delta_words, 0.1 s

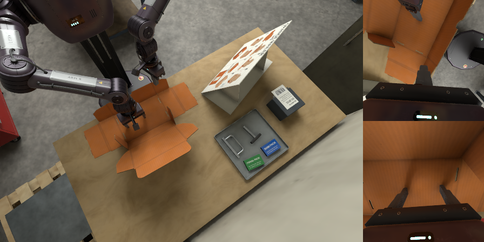R -223 891 302, 0 100 0, -84 0 -55, 84. L -118 797 467, 6 98 -17, -74 15 66, 0. Base. Camera 1786, 1 95 32, 100 -1 0

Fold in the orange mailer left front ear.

R left 1 down 7 away 1 tipaway 0 open 1 L right 7 down 1 away 25 tipnear 6 cw 8 tipright 8 B500500500
